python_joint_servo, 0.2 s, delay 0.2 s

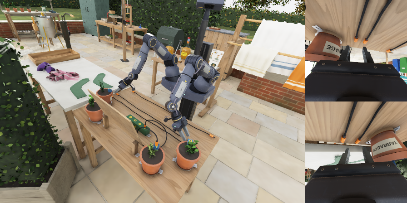R joints -6 53 -30 101 -110 23 -24, 550 -414 72, 41 -53 -74, 86 50 12, 40. L joints -16 67 -30 76 -44 54 -51, 564 330 72, -2 66 -75, -100 -8 -4, 40. Torso joints 531. Base. Camera 1210 541 759, -64 -51 -57, -66 74 8
right.servo_j([-0.097, 0.931, -0.529, 1.756, -1.916, 0.403, -0.420])
right.gripper.move(0.040)
left.servo_j([-0.279, 1.175, -0.515, 1.322, -0.767, 0.950, -0.883])
left.gripper.move(0.040)
torso.move(0.531)
base.move(0.000, 0.000, 0.000)

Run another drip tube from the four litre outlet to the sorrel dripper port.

right.servo_j([-0.057, 1.013, -0.520, 1.689, -2.016, 0.444, -0.376])
left.servo_j([-0.256, 1.242, -0.533, 1.293, -0.807, 0.941, -0.903])
